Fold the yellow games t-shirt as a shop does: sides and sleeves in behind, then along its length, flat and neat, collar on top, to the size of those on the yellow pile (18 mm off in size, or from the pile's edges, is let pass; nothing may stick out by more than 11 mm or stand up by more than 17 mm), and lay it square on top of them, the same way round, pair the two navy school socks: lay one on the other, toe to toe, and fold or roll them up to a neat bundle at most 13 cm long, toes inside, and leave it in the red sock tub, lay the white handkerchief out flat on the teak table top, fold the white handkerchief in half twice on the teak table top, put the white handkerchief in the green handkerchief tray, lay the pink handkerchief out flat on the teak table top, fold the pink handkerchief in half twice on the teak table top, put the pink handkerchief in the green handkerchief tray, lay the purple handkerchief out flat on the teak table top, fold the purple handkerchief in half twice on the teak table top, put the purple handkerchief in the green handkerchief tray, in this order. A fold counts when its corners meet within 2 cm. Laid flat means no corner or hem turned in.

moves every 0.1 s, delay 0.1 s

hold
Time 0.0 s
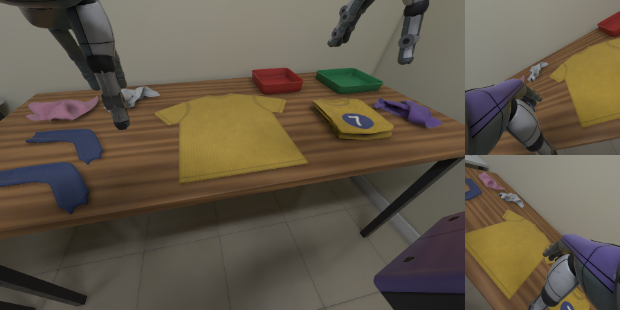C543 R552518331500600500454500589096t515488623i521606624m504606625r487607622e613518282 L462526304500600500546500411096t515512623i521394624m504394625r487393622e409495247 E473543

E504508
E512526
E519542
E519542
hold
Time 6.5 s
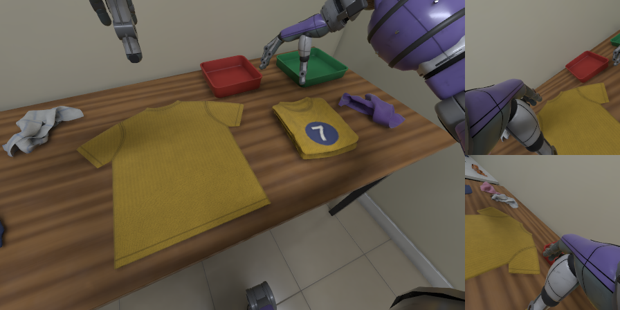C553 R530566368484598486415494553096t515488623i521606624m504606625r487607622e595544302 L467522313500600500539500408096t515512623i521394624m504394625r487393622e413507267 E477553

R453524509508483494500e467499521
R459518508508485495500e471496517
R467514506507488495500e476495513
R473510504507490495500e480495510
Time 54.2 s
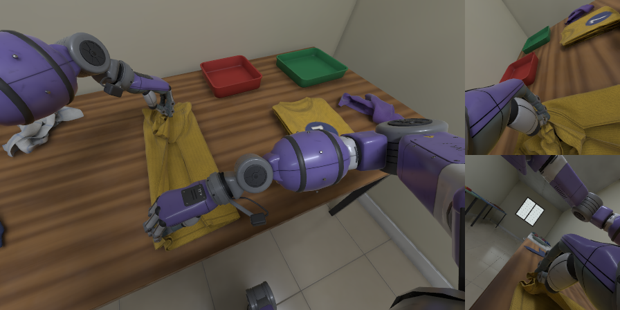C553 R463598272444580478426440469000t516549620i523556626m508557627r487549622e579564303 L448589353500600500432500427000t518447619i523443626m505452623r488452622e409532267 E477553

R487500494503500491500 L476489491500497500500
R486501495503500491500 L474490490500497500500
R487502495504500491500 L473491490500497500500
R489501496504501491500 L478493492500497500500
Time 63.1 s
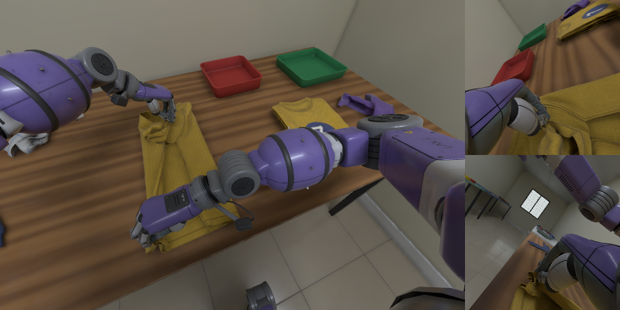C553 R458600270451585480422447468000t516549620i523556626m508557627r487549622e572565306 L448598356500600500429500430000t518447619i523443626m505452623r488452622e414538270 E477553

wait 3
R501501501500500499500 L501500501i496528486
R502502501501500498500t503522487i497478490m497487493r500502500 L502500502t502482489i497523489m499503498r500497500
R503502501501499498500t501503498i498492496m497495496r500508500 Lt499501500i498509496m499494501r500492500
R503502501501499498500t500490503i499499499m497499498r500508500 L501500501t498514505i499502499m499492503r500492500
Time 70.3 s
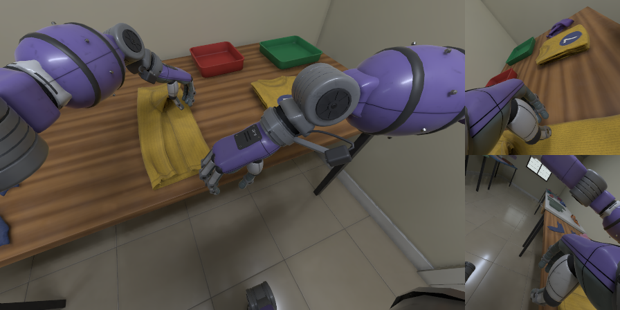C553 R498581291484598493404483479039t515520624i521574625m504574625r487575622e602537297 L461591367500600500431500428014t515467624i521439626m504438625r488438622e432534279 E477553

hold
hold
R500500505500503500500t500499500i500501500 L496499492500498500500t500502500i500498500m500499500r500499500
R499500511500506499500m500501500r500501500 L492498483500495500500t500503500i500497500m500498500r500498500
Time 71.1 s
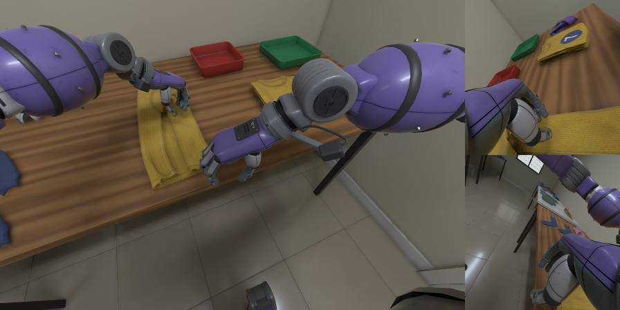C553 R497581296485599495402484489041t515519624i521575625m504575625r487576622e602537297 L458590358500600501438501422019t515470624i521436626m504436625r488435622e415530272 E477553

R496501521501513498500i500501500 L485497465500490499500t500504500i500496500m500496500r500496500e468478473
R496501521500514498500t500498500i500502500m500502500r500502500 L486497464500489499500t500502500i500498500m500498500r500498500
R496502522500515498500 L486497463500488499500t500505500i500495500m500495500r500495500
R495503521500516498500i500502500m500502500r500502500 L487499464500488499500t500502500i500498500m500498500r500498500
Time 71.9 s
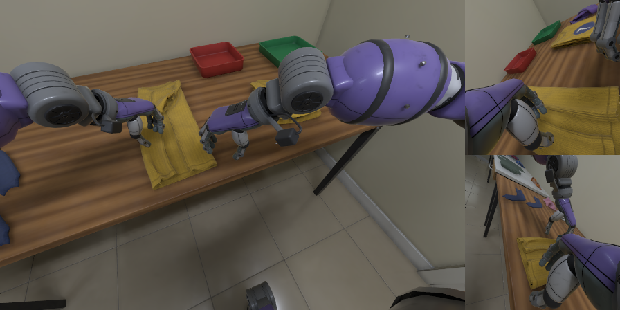C553 R493583314491600501406491532048t515516624i521578625m504579625r487579621e596539302 L446588328500600504467504406036t515479624i521427626m504427625r487427622e392518248 E477553

R492505515500517497500 L498500479501486499500t500507500i500494500m500493500r500494500
R491505514501517497500e481503513 L500500482501486500500i500495500r500495500
R491506511501514498500e483503511 L503502486500489500500
R491507510501509500500 L505504490500493500500
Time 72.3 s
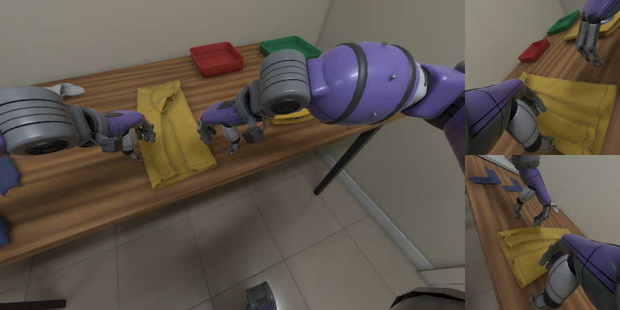C553 R490585321495600502416495554051t515514624i521580625m504580625r487581621e589541307 L444588319500600506488506401048t515485624i521422626m504421625r487421622e388520242 E477553

R491511508500507500500 L506507492500496500500e502503503
R491513506500506500500 L505509493499497500500e501502503
R491514505500506500500 L505511493499497500500
R492515503500505500500 L504513493500496500500
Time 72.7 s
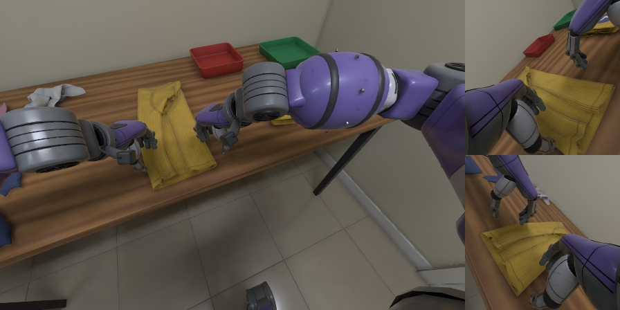C553 R486590325496600503423495564051t515514624i521580625m504580625r487581621e583545310 L446591315500600506496506400051t515486624i521420626m504420625r487420622e388522242 E477553

R491513503501505500500 L503512495500496500500
R492514501500505500500 L503513496500497500500
R493513500500504500500 L503512497500498500500
R494512500500503500500 L502511497500498500500
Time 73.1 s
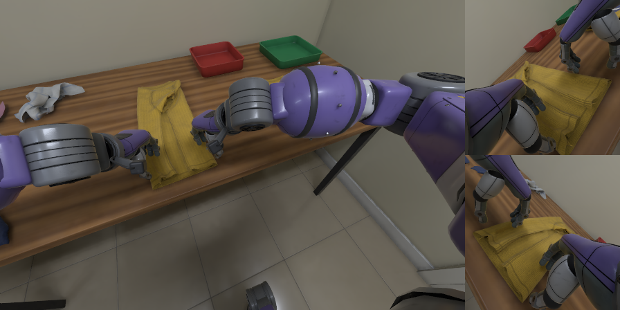C553 R483595326496600503429495570051t515514624i521580625m504580625r487581621e578549311 L448595313500600505501505400051t515486624i521420626m504420625r487419622e389526243 E477553

R494510499500503500500 L501510498500498500500
R495508499 L501508499500498500500
R497505500501501500500 L500504500
hold
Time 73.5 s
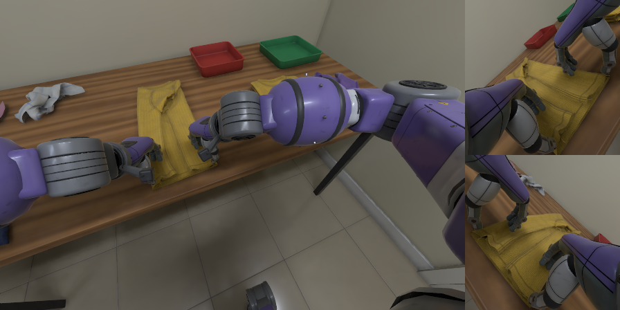C553 R480599325497600504432495573051t515514624i521580625m504580625r487581621e575552311 L449599312500600505504505400051t515486624i521420626m504420625r487419622e389529244 E477553

hold
hold
R500502500 L500503500
R500507500 L500508500
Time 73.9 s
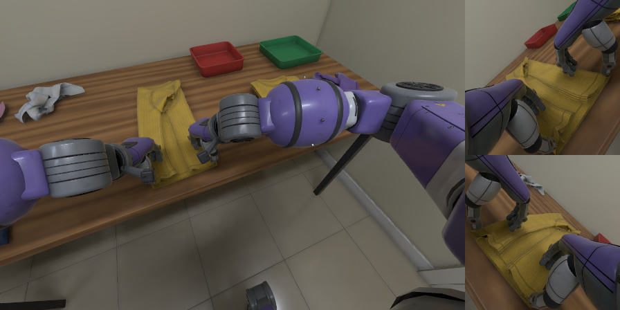C553 R480600326496600504432494573051t515514624i521580625m504580625r487581621e574553311 L449600312500600505505505400051t515486624i521420626m504420625r487419622e390529245 E477553

R500510501 L500511500
R499511501 L500511500
R499511501 L500511500
R499512500 L500512500
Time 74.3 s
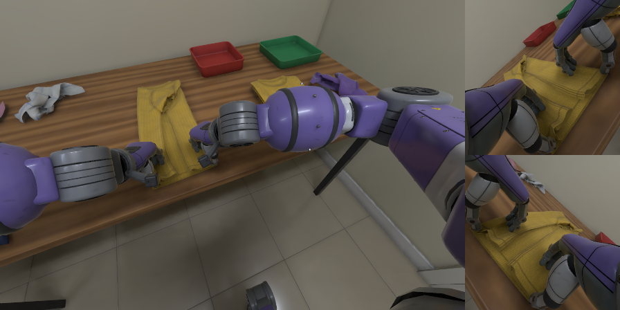C553 R480604326497600504432494573051t515514624i521580625m504580625r487581621e574554310 L449604312499600505505505400051t515486624i521420626m504420625r487419622e390532245 E477553

R500510501 L500511500
R501509501t501500501 L499509500
R501506501 L499506499
R501505501t502499501 L499505499t502501501
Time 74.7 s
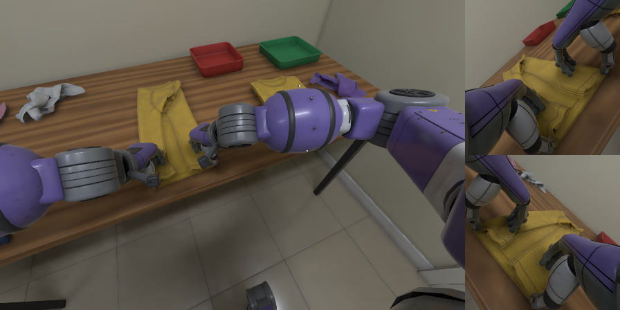C553 R479605326497600504432495573052t514514624i521580625m504580625r487581621e574555311 L449605312499600505505505400051t514486624i521420626m504420625r487419622e390533246 E477553

R500505501t501501501i500499500r500495500 L499504500t501498501i500501500r500504500
R500504501t502515498i500492499m500496499r500494500 L499504501t502485499i500508499m500504500r500506500
R499503502t503531493i499483497m500491498 L499504503t503470493i499517497m500509498
R498503503t505546484i499475494m501486497r500497500 L500504504t505456484i499525494m500514497
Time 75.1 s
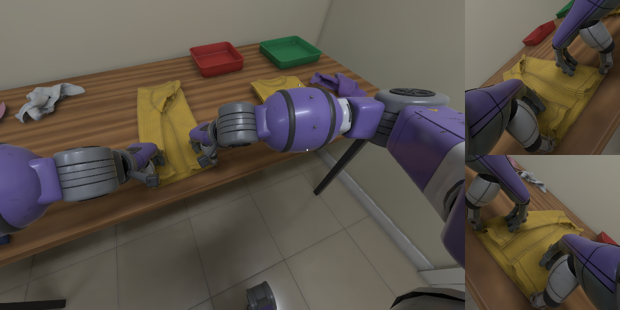C553 R479604326497600504432495573042t515520624i521576625m504578625r487576622e574555311 L449605312499600505505505400042t515480624i521424625m504422625r487424622e390533245 E477553

R498502503t504537485i499477494m501485497r500495500 L500503503t504462483i499524493m501515496r500506500
R498502502t502517493m500488498r500492500 L500501502t502482492i500515496m501511498r500508500
R498502502t500505499i500488498m500493500r500490500 L500502502t500494500i500511498m500506500r500509500
R498502503t500500502i500491499m500496501r500492500 L500503503t500500502i500508499m500503501r500507500
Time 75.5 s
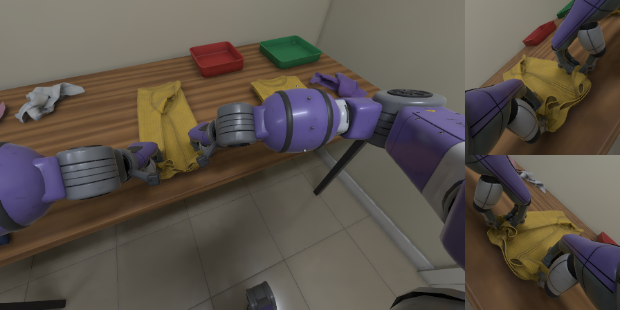C553 R478605327496600504432494573001t517548617i520563623m504564623r487569622e573556311 L449605313499600506505506400001t518452617i520437623m505435623r487431622e390533246 E477553

R498503503t500499502i501493499 L500503503t499502503i500507499r500506500
R498504503t499493504i501498500m500501501r501500500 L499504504t499504502i500505499r500505500
R498504503t498488504i501502501r500502500 L499504504t499502502m500502501r500504500
R498504503t498486504i500504502m500503502 L499504503t499503501i500502500m500500501
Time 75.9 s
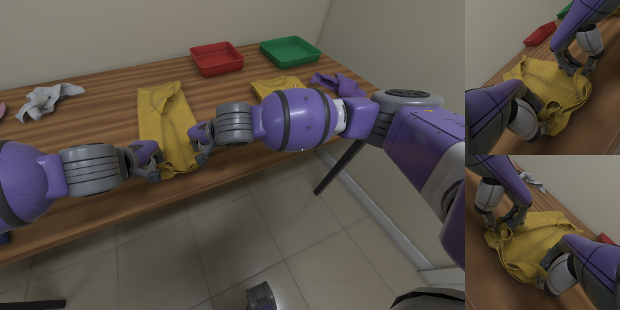C553 R477605328496600505432494573005t517541621i521560624m504562624r488564622e572556311 L449605315500600506505506400004t517458620i520440624m504438623r487438622e391534246 E477553

R498504503t498493502r500497500 L499503503t500494498i500505499m500502500
R499504502t499503500i500499500m500500501r500495500 L499504503t501483493i500511497m500505499r500502500
R499504502t501517495i500492497m500496499 L499504504t503472485i500517493m500508497
R499504503t503531486i499483493m500491497 L499503504t504469482i499520491m500509496
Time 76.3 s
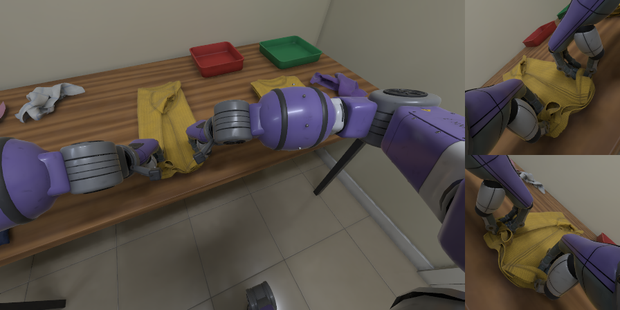C553 R477605329496600505432494573009t516537623i521561625m504563625r488561622e571556311 L449605316500600506505506400002t517458621i521441624m504440623r487441622e391533247 E477553

R498504503t505534479i499479490m500489495r500498500 Lt504468481i499521490m500509496r500502500
Rt505532480m500490496r500498500 L500504502
R500503502t506532480i501478490r500498500 Li504522491m501509497r500502500
Rt507532480m501491496r500498500 L499503501t505468481i504523491
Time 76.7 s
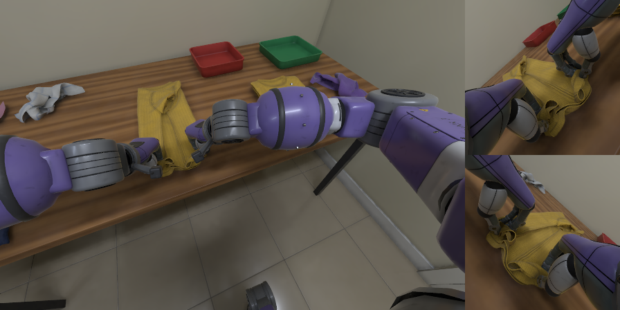C553 R476605330496600505432494573000t514544621i517560624m504559623r487559622e571556312 L449605317500600506505506400000t515457621i516441624m503442623r487443622e391534248 E477553

R500504502i502477490m501490496 Li503523490
Rt505533480r500498500 Lt504467480i501525489m501510496r500502500
R500504500t505533480i499477490
Lm500511496
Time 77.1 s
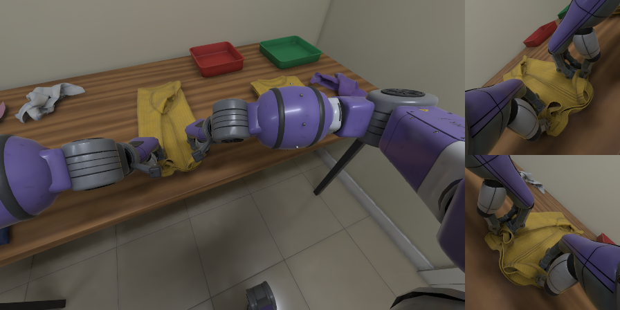C553 R476605330496600505432494573000t517544621i522559624m505559623r487556622e571556312 L448605317499600506505506400000t519456621i523441625m505442624r487444622e391533248 E477553

Rt505533479i498476490m500490496 Lm500511495r500502499
Lt503466479i497526488
Lm500511495
Rt505534479i498476489m500489496r500499500 Lr500501500
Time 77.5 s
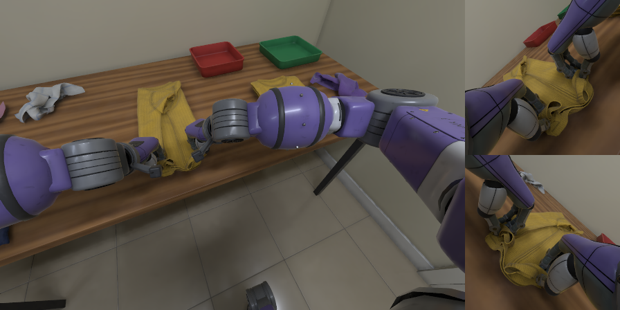C553 R476605330496600505432494573000t516544621i521559625m505558624r487556622e571556312 L448605317499600506505506400000t519456621i522441625m505443624r487446621e391533248 E477553

hold
Ri497476489m500489495
Rt504535478i496476489r500499500
hold
Rm500489495
Ri498475488
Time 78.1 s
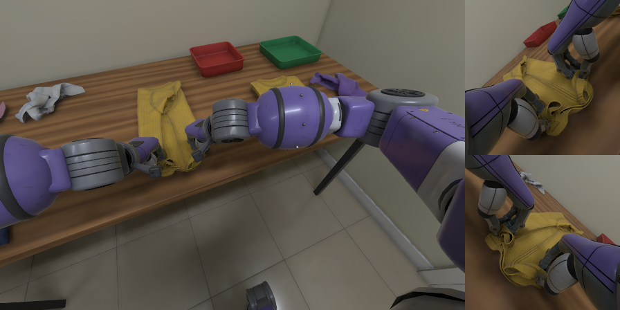C553 R476605330496600505432494573000t516544622i521559625m504558624r487554622e571556312 L448605317500600506505506400000t519456622i522441625m504444624r487446622e391533248 E477553

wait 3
R501496502 L499496501
R501488503498501499500 L499487502
R500480505m501489495 L498480504499500500500t503465479r500501500
R499476505 L497476505m501510495
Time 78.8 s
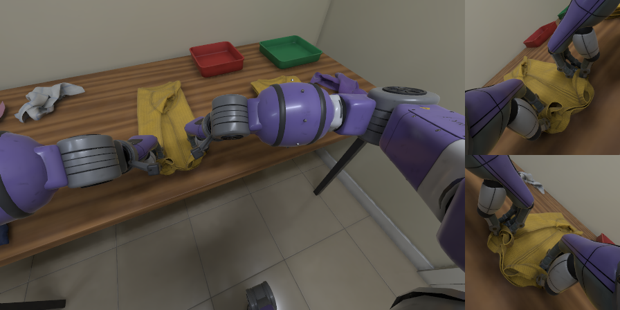C553 R476602330496600504432495573000t516544622i520559625m504558624r487554622e571555312 L448602317500600506505506400000t519456622i522440625m504444624r487446622e391532247 E477553

R498474507 L496474506t503465478i497527487e499480499
R497474508499500499500 L496473507499500500500i497528487m501511495r500501500
R496472510 L495472511
R496472511499500499500e493482507 L494472513499500500500
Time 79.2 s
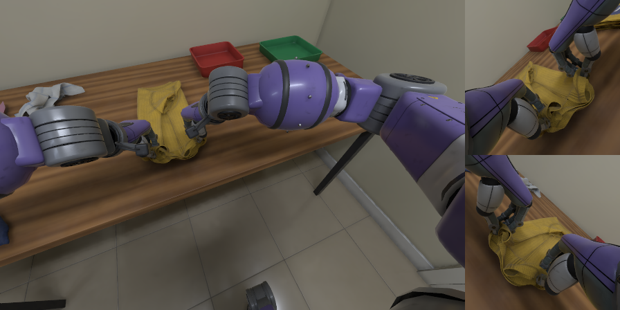C553 R475592333497600503432496574000t516544622i520559625m504558624r487554622e569550314 L447592320500600505505505400000t519456622i522440626m504444624r487447622e391524247 E477553

R495472512 L493473515498500500500
R494475513499500499500 L494475517t503464478i497529487
R493478515499500499500 L494478518499500500500
R493481517499500499500 L493480518499500500500t503464477m501511494r500501500
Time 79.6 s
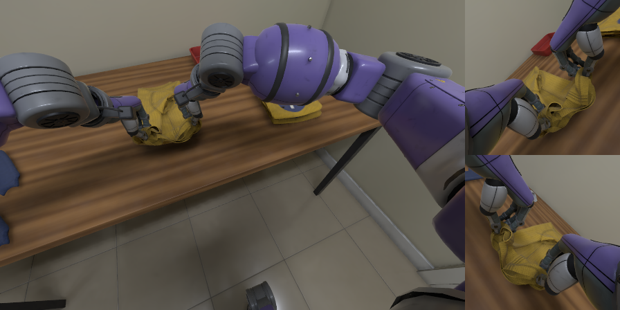C553 R473580338498600501432498574000t516544622i520559625m504558624r487554622e566543317 L444580326500600502505502400000t519456622i522440626m504445624r487448622e392518248 E477553

R493485517499500499500 L492484517498500500500i498529486
R493486518499500499500 L493486517t503463476m501512494e507490507
R493489516 L494490516499500500500
R494491514500500499500 L494491514
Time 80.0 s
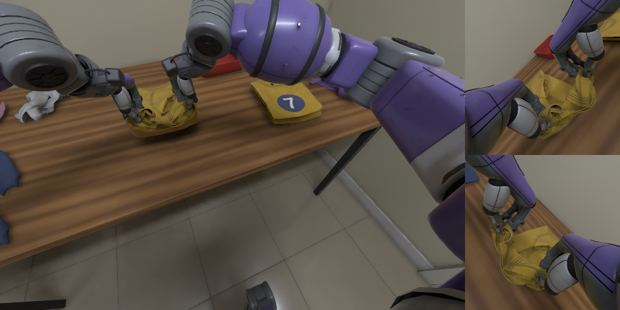C553 R470573345500600499432500574000t516544622i520559625m504558624r487554622e561539319 L441573333500600500504500400000t519456622i521440626m504445624r487449622e395514250 E477553

R496496508
R499499503 L499499502
L500500500
hold
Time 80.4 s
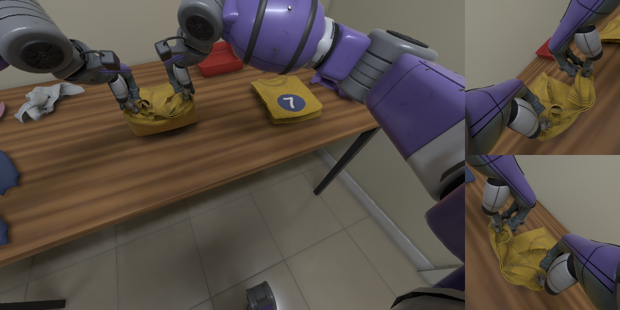C553 R469571349501600499432501573000t516544622i520559625m504558624r487554622e558538319 L440570337500600500504500400000t519456623i520440626m505445624r487449622e396513252 E477553

R500500500
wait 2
B501500500
B508500500
B521500500
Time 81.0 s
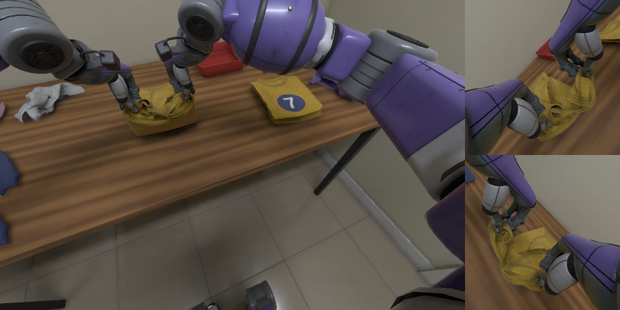C553 R469570349501600499432501574000t516544622i520559625m504558624r487554622e558538319 L440570337500600500504500400000t519456623i520440626m505445624r487449622e396513252 E477553

B536500500
L498503504499500499500 B549500500
R499502502499500500500 B557500500
B559500500
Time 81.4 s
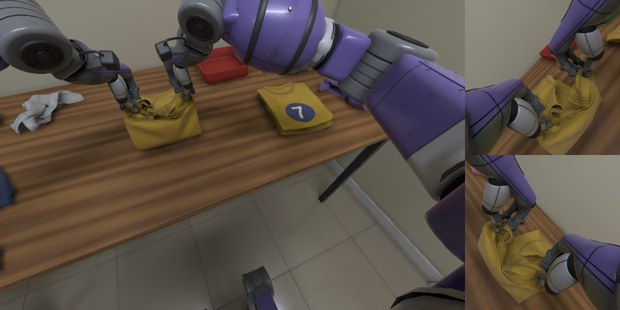C553 R469571349501600499432501574000t516544622i520559625m504558624r487554622e559538317 L439570337500600500504500400000t519456623i520440626m505445624r487449622e397513249 E477553

B557500500
B550500500
B540500500
B527500500
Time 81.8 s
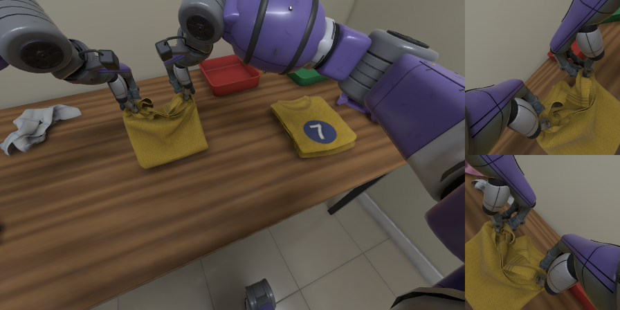C553 R469571349501600499432501574000t516544622i520559625m504558624r487554622e559538317 L440571337501600499504499400000t519456623i520440626m505445624r487449622e397513249 E477553

B512500500
hold
hold
hold
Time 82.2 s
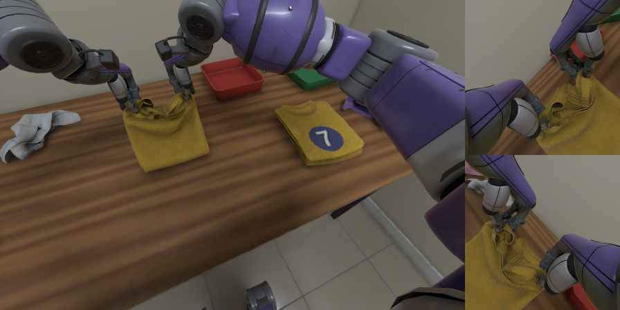C553 R469571349501600499432501574000t516544622i520559625m504558624r487554622e558538320 L440570337501600499504499400000t519456623i520440626m505445624r487449622e396513252 E477553

hold
hold
hold
hold
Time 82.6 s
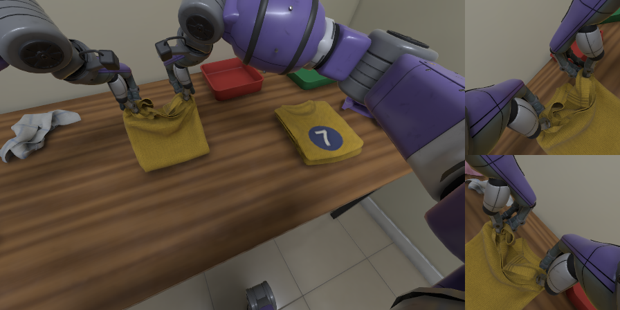C553 R469571349500600499432501574000t516544622i520559625m504558624r487554622e558538319 L440570337501600499504499400000t519456623i520440626m505445624r487449622e396513252 E477553

hold
R498502505499500499500 L498502505498500500500
R495505510498500498500 L496505510497500500500
R493507513497500497500 L495507513496500500500
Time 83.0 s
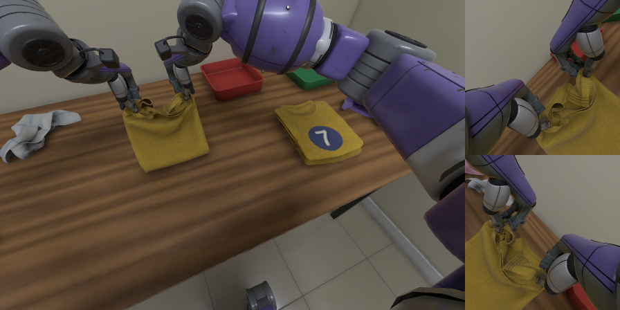C553 R468571350501600498432503573000t516544622i520559625m504558624r487554622e557538319 L439571338500600498505498400000t519456623i520440626m505445624r487449622e396513252 E477553

R493508515497500496500 L494509515495500500500
R493510516496500496500 L493510516494500500500
R492512517496500496500 L493512517494500500500
R492514517496500496500 L493514517494500500500
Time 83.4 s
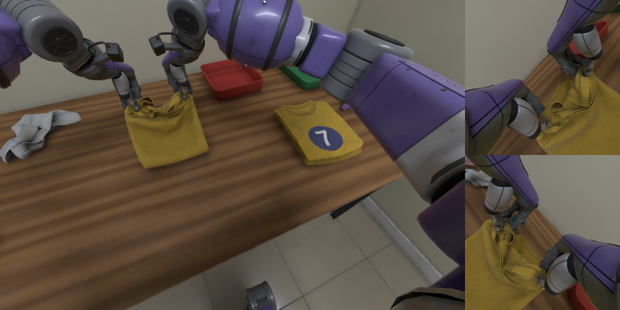C553 R465575356507599492433511573000t516544622i520559625m504558624r487554622e550538320 L436575344501599490504490401000t519456623i520440626m505445624r487449622e400516258 E477553

R493515515495500495500 L493515516493500500500
R494516514495500495500 L494516514493500500500
R494517513495500495500 L495518513493500500500
R495518512496500496500 L495518512494499500500
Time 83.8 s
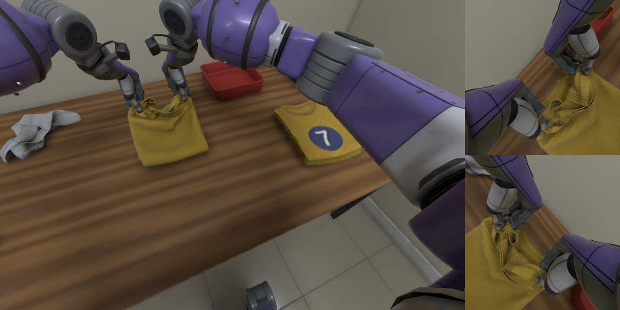C553 R463582363514598484433521572000t516544622i520559625m504558624r487554622e540538320 L434582350501598479504479402000t519456623i520440626m505445624r487449622e407520265 E477553

R495519510496500496500 L496519511494500500500
R496519508496500496500 L497519509494500500500
R497517507497500496500 L498517507495500500500
R497516506497500496500 L498515506495500500500
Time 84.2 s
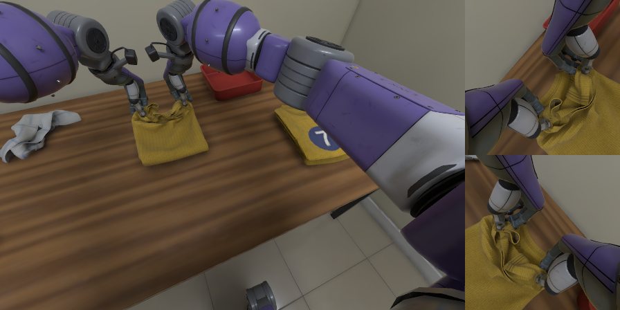C553 R461589366520595478435530570000t516544622i520559625m504557624r487554622e530539318 L432590354502595470504470405000t519456623i520440626m505445624r487449622e416526272 E477553

R498513504498500497500r500499500 L498512504496500501500
R499507502499500499500 L499508502
hold
hold
